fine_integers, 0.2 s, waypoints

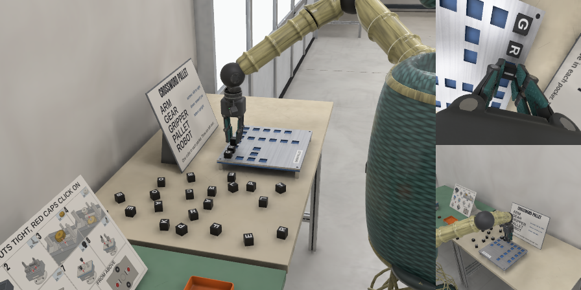R 755 -258 82, 0 1 -100, 97 25 0, 24. Base. Camera -72 1139 833, 49 -76 -43, -85 -52 -4
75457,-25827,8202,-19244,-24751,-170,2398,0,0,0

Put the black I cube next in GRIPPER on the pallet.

75306,-25901,7614,-19247,-24748,-170,0,-49,1,4
